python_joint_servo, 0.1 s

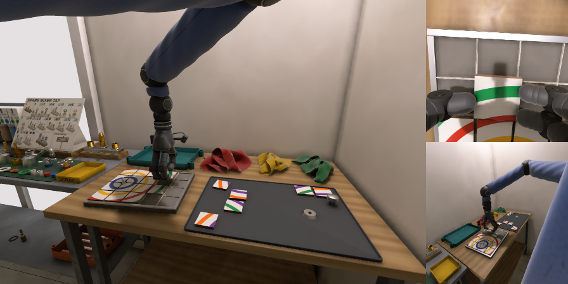R joints 107 23 -116 111 -67 7 -30, 690 -43 54, 0 0 -100, -90 -43 0, 46, tips 0 -35 159, 15 33 160, -15 33 160. Torso joints 634. Base. Camera 225 -571 390, 79 54 -29, 56 -83 -1
arm.servo_j([1.860, 0.404, -2.021, 1.933, -1.174, 0.125, -0.525])
arm.gripper.move(0.046)
arm.move_thumb(0.000, -0.035, 0.159)
arm.move_index(0.015, 0.033, 0.160)
arm.move_middle(-0.015, 0.033, 0.160)
torso.move(0.634)
base.move(0.000, 0.000, 0.000)

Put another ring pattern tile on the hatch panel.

arm.servo_j([1.842, 0.380, -2.018, 1.930, -1.171, 0.109, -0.511])
arm.gripper.move(0.031)
arm.move_thumb(0.000, -0.030, 0.157)
arm.move_index(0.015, 0.029, 0.159)
arm.move_middle(-0.015, 0.029, 0.159)
